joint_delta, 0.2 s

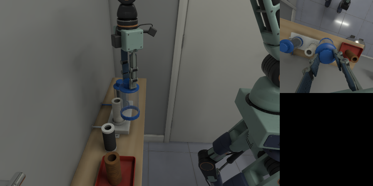R joints 3 26 14 82 -6 71 -26, 559 71 308, 1 1 -100, -62 78 0, 44. Torso joints 382. Base. Camera 434 610 611, 13 -83 -55, -99 -16 0

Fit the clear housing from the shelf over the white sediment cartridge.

R529506514429496568387491
